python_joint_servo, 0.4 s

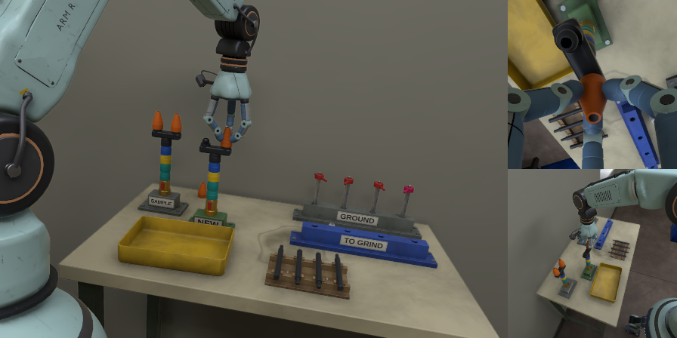R joints 25 21 90 3 63 29, 471 -212 248, 2 0 -100, 56 -83 1, 18, tips 0 -17 144, 15 9 145, -14 8 145. Torso joints 304. Base. Camera -429 -356 469, 95 8 -31, 11 -99 10
arm.servo_j([0.435, 0.369, 1.574, 0.061, 1.093, 0.513])
arm.gripper.move(0.018)
arm.move_thumb(0.000, -0.017, 0.144)
arm.move_index(0.015, 0.009, 0.145)
arm.move_middle(-0.014, 0.008, 0.145)
torso.move(0.304)
base.move(0.000, 0.000, 0.000)

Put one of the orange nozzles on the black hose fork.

arm.servo_j([0.435, 0.373, 1.574, 0.060, 1.092, 0.514])
arm.gripper.move(0.000)
arm.move_thumb(0.000, -0.013, 0.143)
arm.move_index(0.010, 0.006, 0.143)
arm.move_middle(-0.009, 0.005, 0.142)
